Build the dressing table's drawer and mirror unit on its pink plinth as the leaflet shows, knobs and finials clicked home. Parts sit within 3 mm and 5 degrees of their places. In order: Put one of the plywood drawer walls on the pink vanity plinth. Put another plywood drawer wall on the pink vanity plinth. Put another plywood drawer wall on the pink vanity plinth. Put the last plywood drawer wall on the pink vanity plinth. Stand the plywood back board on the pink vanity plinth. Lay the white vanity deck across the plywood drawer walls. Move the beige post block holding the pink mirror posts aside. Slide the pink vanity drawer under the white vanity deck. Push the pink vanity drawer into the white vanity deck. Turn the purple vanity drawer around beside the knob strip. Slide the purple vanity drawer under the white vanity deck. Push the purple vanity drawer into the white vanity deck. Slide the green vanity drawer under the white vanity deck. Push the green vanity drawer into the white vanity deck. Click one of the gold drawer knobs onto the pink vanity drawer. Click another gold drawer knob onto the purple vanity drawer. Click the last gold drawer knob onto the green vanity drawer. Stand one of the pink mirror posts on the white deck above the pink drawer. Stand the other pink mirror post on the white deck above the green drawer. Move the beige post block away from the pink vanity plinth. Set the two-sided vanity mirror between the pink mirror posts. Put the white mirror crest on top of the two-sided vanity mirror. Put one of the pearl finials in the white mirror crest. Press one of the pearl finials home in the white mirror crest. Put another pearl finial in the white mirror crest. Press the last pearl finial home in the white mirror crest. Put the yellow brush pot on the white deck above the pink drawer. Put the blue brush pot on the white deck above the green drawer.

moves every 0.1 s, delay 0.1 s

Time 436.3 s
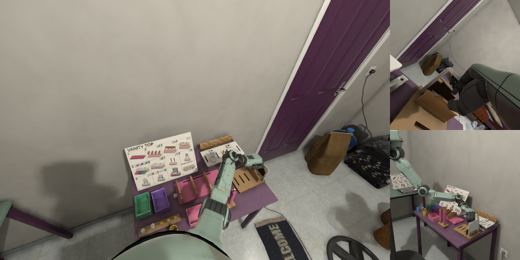C544 R599711382543590493586461534007t519538649i521575650m507553589r487549580e517652294 E477543

R500504500500500499500
R499511501
R498517502
R499518501
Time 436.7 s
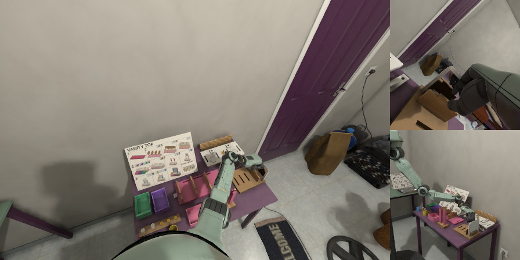C544 R599713382544589493585461534007t519538649i521575650m507553589r487549580e517652295 E477543

R500515500t500504500i500497500
R500508500t500505500i500496500
R500502500t500505500i500495500
Rt500505500i500495500
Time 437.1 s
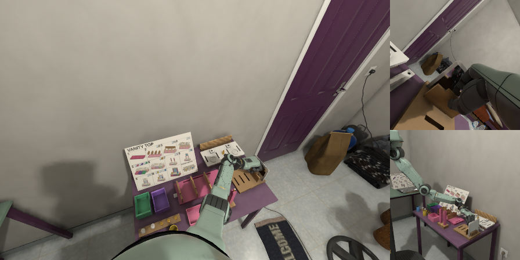C544 R599719382544589493585461534003t519541649i521572650m507553589r487549580e518650297 E477543

Rt500505500i501495500m501500501
Rt500502499i500498499
Rt501505498i501495498m500500499r500500499
Rt501509497i501492497m500499496r500500496
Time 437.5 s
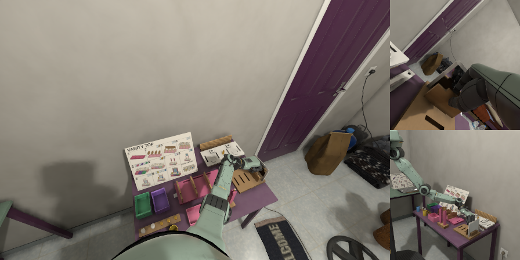C544 R599719382544589493585461534000t519544649i521569651m508553590r487549580e519650297 E477543

Rt501510497i502491497
Rt501510497i502491497m500500496r500500496
Rm500500496r500500497
Ri501491497m500500496r500500497
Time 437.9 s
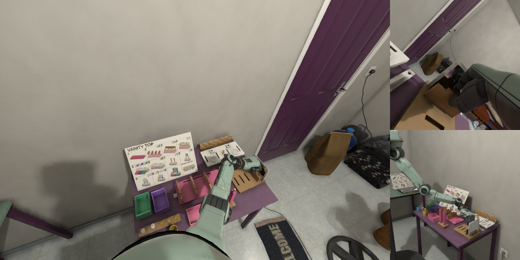C544 R599719382544589493585461534000t520545648i522568650m508552586r487549575e518650297 E477543

Rm500500496r500501497
R500496500
R500490500m500500496r500501497
R498487499
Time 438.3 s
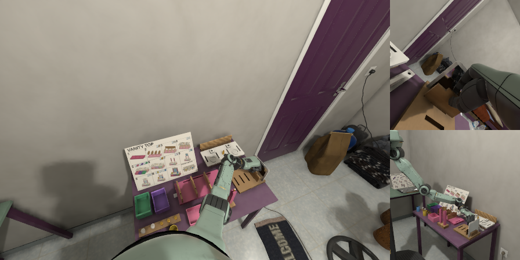C544 R599719382544590493586461534000t520545648i522568650m508552581r487550571e518650297 E477543

R495488498m500501497r500501497
R488491497
R479494496499501501500
R469498495498502503500
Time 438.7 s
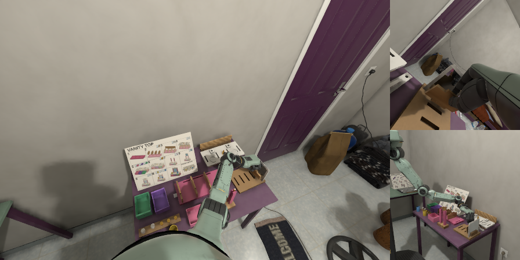C544 R596714382544590493585461534000t519545648i522567650m508553577r487551568e516653293 E477543

R460499494498503505500
R454500493498503506500
R452500493497503506500
R451500493497503506500
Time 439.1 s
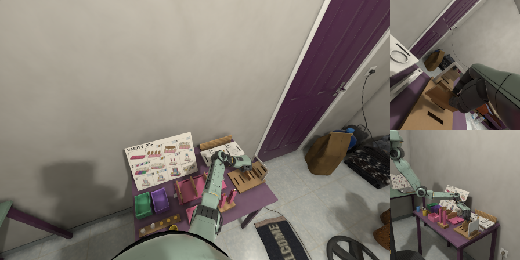C544 R579713379538592490589467532000t519545648i522567650m508553577r487551568e509657289 E477543

R451499494497503507500
R452500494497503507500
R454499494497503506500
R460500494497503505500
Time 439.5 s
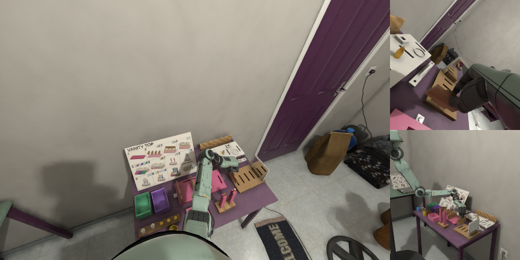C544 R557713376529595485593476529000t519545648i522567650m508553577r487551568e502659286 E477543

R469500496498503505500
R480500498
R492500499
R499500499499500501500
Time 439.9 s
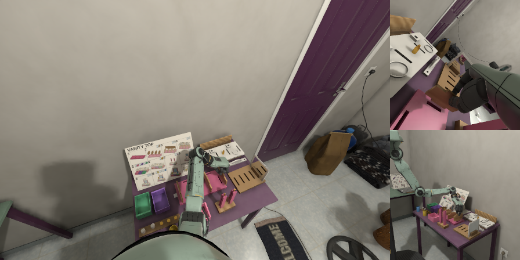C544 R543713374523596482595482526000t519545648i522567650m508553577r487551568e498659286 E477543

hold
hold
R499502501500501501500
R498503501500502501500
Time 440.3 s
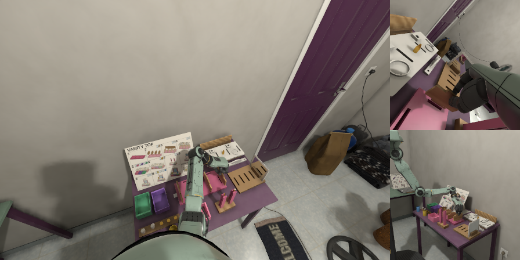C544 R543713373522596481595483527000t519545648i522567650m508553577r487551568e498659286 E477543

R499504501
R500505500
R500505500
R500505500t502510497m500501499r499501499
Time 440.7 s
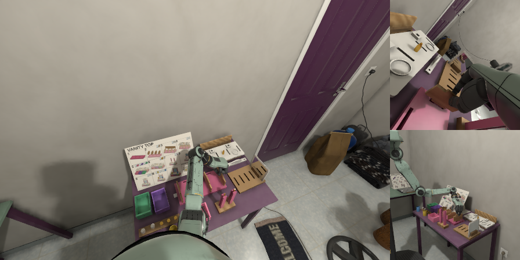C544 R542715374521596481596484525000t519545648i522567650m508553577r487551568e498659287 E477543

R500508500
R500511500
R500508500
hold
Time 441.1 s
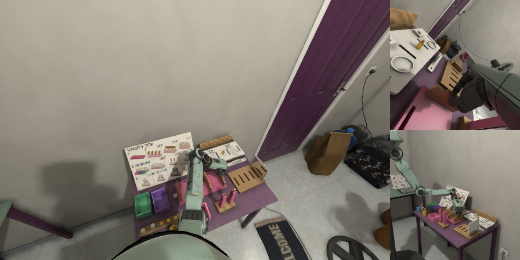C544 R542719374521596481596484525000t520545648i522567650m508554576r486552567e498658288 E477543

hold
Rt501505499i500496499
Rt499500500i500499500
Rt500499500i500501500
hold
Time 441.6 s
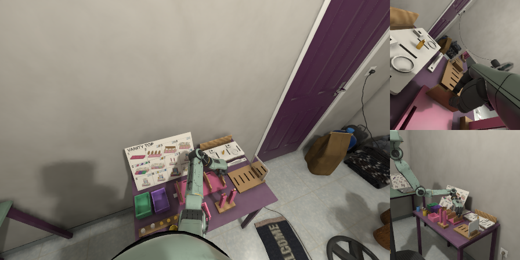C544 R542719374521596481596484525000t519545649i522569650m508554576r486552567e498658288 E477543

Rt501499500i500501500
Ri500501500
Rt500495500i499505500m500500501r500500501
Rt500493500i499506500m500501504r500498506
Rm500498508
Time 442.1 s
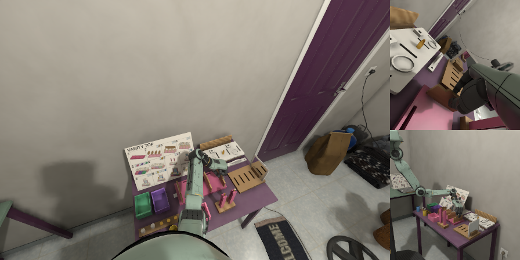C544 R542719374521596481596484525003t519541649i521572650m508555577r486552568e498658288 E477543

Rm500496507r501499506
Rm500499507r501499506
Rm500500506r500499506
R500494500m500501504r500499504
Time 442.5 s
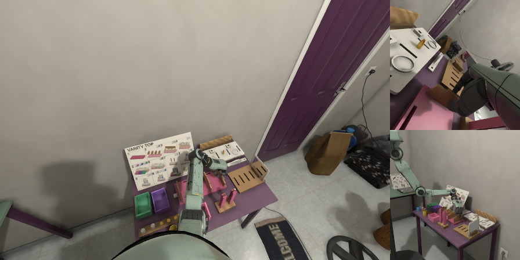C544 R542719374521596481596484525008t519537649i521576650m508552586r487549576e498658288 E477543

R500484500
R500474501500499500500m500500501r500500501
R500467502
R500464507499496499500t500501500i500499500
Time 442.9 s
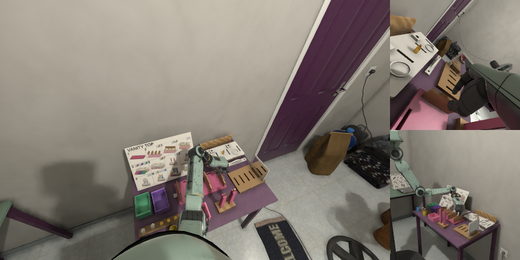C544 R542711374521596481595484526008t519536649i521576650m508552589r486549579e498659287 E477543

R500463517499490498500t501505499i501495499m500500499r500500499
R499467524499486498500t500501500i500499500m499500500r500499500
R499477527499484497500t500504499i500497499m500500499r500500499
R500485527499483497500t500499501i500502501m500500501r500500501
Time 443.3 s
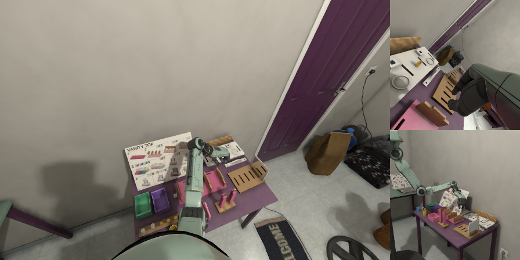C544 R542696382526595484589482541005t520539648i521573650m508552589r486548579e498657289 E477543

R500489527499483497500
R500491527500483497500
R500492527500483497500t500499500
R500491527500483497500
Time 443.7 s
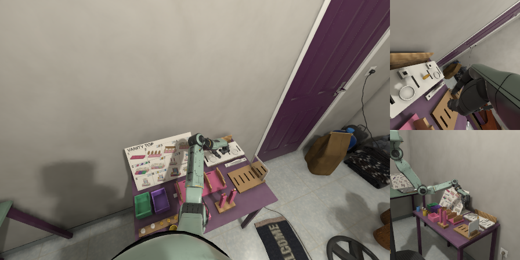C544 R542691395534593490575479563006t519538649i521575651m508552590r486548580e498656293 E477543

R500491528500483497500
R500491528500483497500
R500491527500483498500
R500491527500483498500
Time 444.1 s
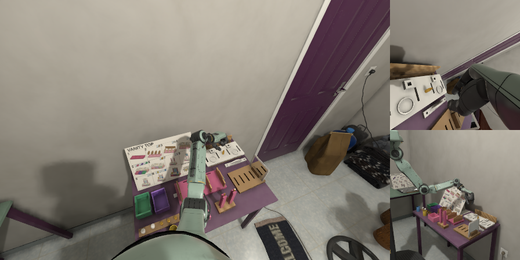C544 R543686407540591498555477580007t519538649i521575651m508552590r486548580e500653296 E477543

R500492527500483497500
R500491527500483497500
R500491527500483498500
R501491526500483498500
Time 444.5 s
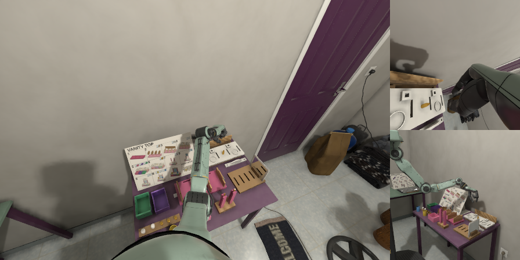C544 R543682420544590508532477592007t519538649i521575651m508552590r486548580e502650301 E477543

R501492526500483498500
R500493523500486498500
R500495516500489499500
R500497510500493500500
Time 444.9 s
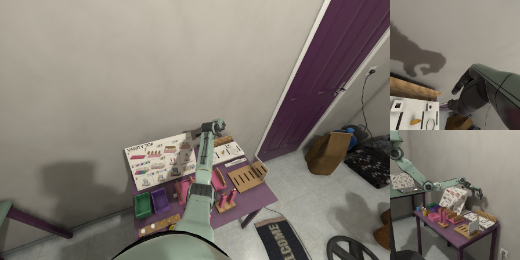C544 R543678431544588516509477597007t519538649i521575651m508552590r486548580e506645307 E477543

hold
hold
hold
R500501500
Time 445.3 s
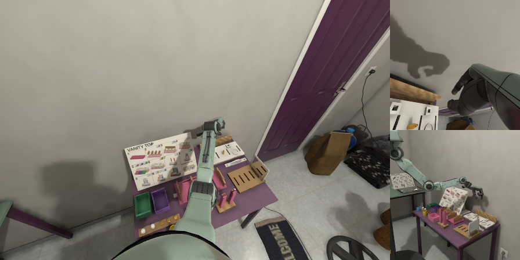C544 R543678433544588518505477597007t519538649i521575651m508552590r486548580e507643308 E477543

R500506500e500506500
R500512500e500514500
R500519500e500520500
R500523500e500522499
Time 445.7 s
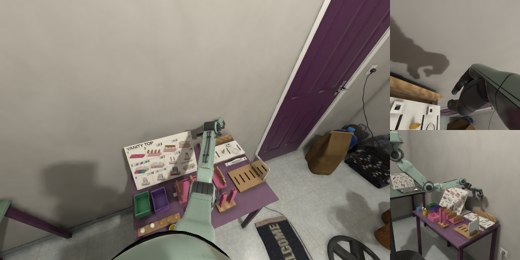C544 R543678433544588518505477597007t519538649i521575651m508552590r486548580e507642308 E477543

R500527500e500522499
R500525500e500521499
R500520500e500520500
R500519500e500520500
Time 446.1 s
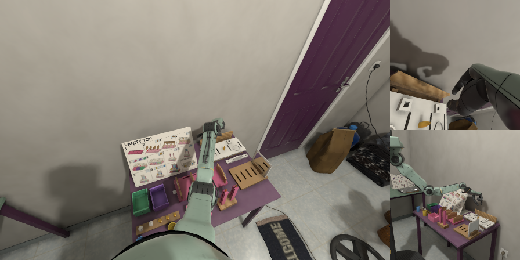C544 R543680433544588518505477597007t519538649i521575651m508552590r486548580e507642308 E477543

R500520500e500521500
R500521500e500522499
R500522500e500522499
R500521500e500521499
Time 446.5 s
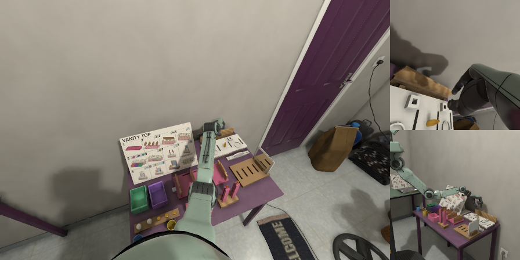C544 R543679433544588518505477597007t519538649i521575651m508552590r486548580e507642308 E477543

R500520500e500521500
R499520500e500521500
R499519500e500521500
R500516500e500521500
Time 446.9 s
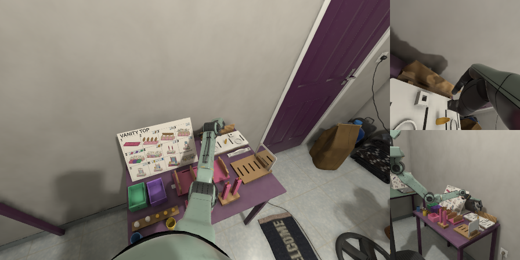C544 R543679433544588518505477597007t519538649i521575651m508552590r486548580e507642308 E477543

R500510500e500516500
hold
hold
hold
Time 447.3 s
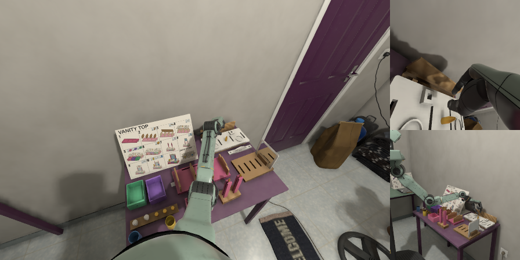C544 R543677433544588518505477597007t519538649i521575651m508552590r486548580e507643308 E477544

hold
R500501501500499500500
R500501507500495499500
R501499514501491498500
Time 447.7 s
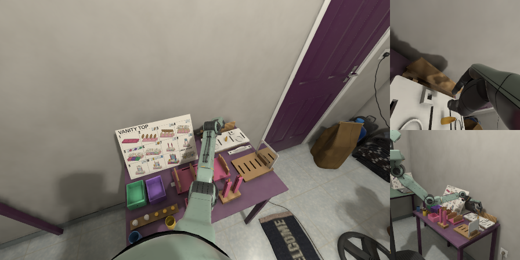C544 R543678433544588519504477597007t519538649i521575651m508552590r486548580e507643308 E477543

R501499521501487498500
R501500526501484498500
R500499528502483498500
R501499526502483498500
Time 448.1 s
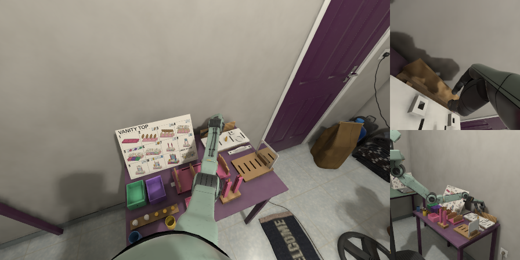C544 R543677444542586529483476596007t519538649i521575651m508552590r486548580e510637313 E477543

R501498520502486499500
R501498515502490499500
hold
R500500502
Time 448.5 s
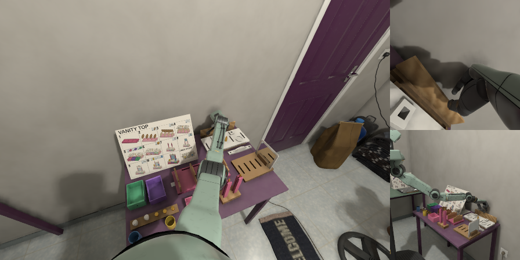C544 R543677452538584538465475590007t519538649i521575651m508552590r486548580e515627321 E477543

hold
hold
R499507500500499500500
R499514501
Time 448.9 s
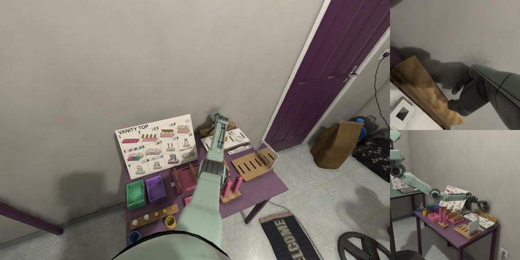C544 R543677453538584538465475590007t519538649i521575651m508552590r486548580e516626321 E477543

R499516501
R499515500t500502500i500497500
R499510499t500506500i500494500
R500503500i500494500
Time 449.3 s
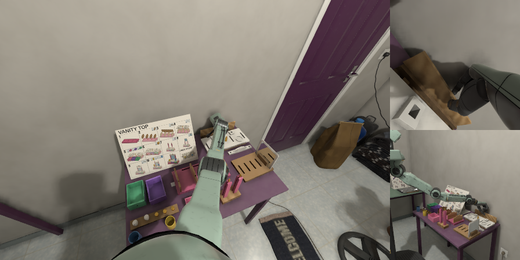C544 R543684453538584538464475590005t519539649i521573651m508552590r486548580e516624323 E477543

Rt500505500i501493500
Rt500505500i501493500
Rt500501499i500497499
Rt501506498i501493497m500500498r500500498
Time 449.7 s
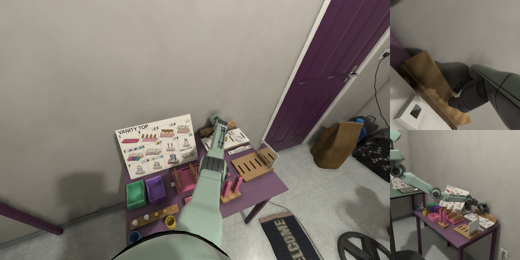C544 R543684453538584538464475590000t519543649i522567652m508552590r486548580e516624323 E477543

Rt501511496i502489496m500499496r500500496
Rt501514495i502488495
Rm500500496r500500496
Ri502487495m500500496r500500497
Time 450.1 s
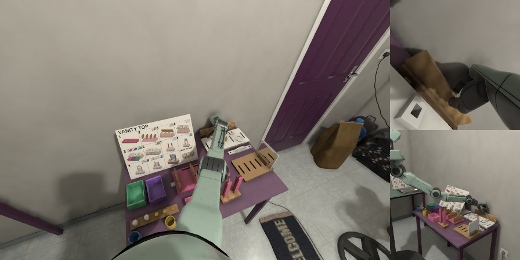C544 R543684453538584538464475590000t520544648i522566650m508551586r486548576e516624323 E477543

Rt501513496m500500496r500500497
Rm500500496r500501497
hold
Rm500500496r500501497
R500495500
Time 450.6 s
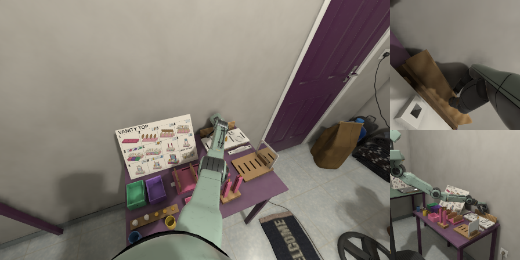C544 R543684453538584538464475590000t520545648i522566650m508552580r486549572e516624323 E477543

R500487500m500501497r500501497
R500477498
R500468496
R500469491t502513496m500501499r500501499
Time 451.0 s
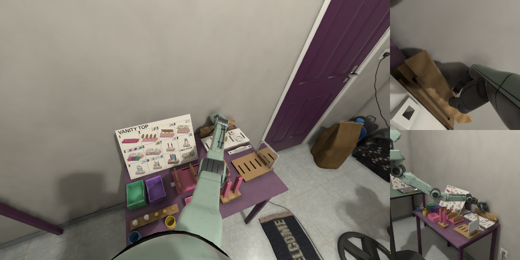C544 R543679453538584539464475590000t519545648i522566650m508553577r486550568e516626321 E477543

R499475483499501500500
R499481477
R499484473
R500491465498501500500
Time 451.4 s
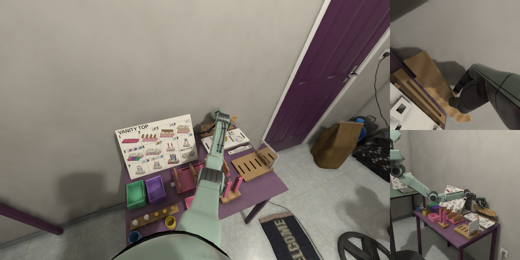C544 R543667446538584538465475590000t520544648i522566650m508554576r486551567e515634315 E477543

R500497459
R498499455498501499500
R496500450498501499500
R491501448497502500500
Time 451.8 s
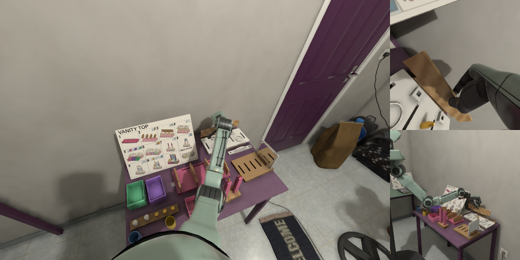C544 R542664429539585536466477591000t520544648i522566650m508554576r486551567e513647302 E477543

R485500449497502500500
R477500452497501499500
R469500455497502499500
R463500459497502499500
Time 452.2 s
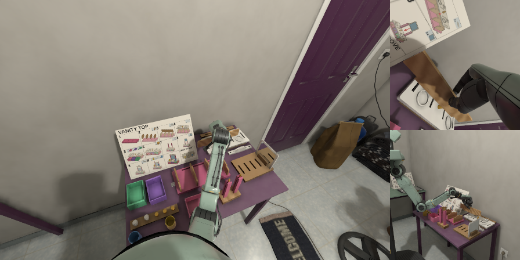C544 R536663406540585534467479592000t520544648i522566650m508554576r486551567e508658286 E477543

R458500464497501500500
R455501468497501500500
R453503470497502499500
R457512473
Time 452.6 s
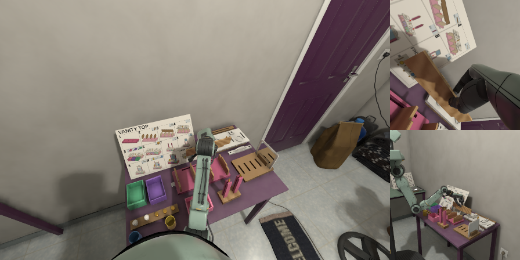C544 R518663389542586531469482593000t520544648i522566650m508554576r486551567e500665273 E477543

R464525478498501500500
R476533485
R489531493
R496522498
